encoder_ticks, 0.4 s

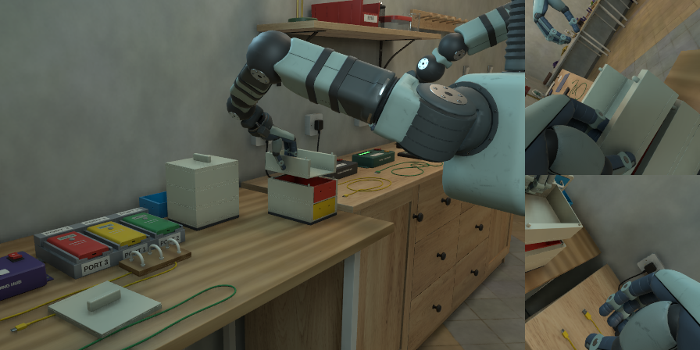R joints 157 31 28 122 22 1 -32, 509 -148 228, 15 5 -99, 91 39 15, 19, tips 13 23 104, 18 55 105, 3 55 105, -10 55 102. L joints 118 31 41 74 5 -56 -99, 564 130 148, 2 -17 -99, 4 98 -17, 6, tips 13 -30 104, 18 -50 105, 3 -47 106, -10 -44 102. Torso joints 678. Base. Camera -392 850 399, 81 -55 -23, -56 -83 0
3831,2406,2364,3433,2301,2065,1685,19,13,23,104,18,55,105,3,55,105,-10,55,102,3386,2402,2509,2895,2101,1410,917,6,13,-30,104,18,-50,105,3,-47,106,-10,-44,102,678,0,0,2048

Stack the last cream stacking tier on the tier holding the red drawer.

3831,2406,2364,3433,2301,2065,1685,19,13,23,104,18,56,105,3,54,105,-11,55,102,3381,2401,2523,2908,2103,1452,942,0,12,-39,101,17,-43,103,3,-43,104,-10,-42,102,678,0,0,2048
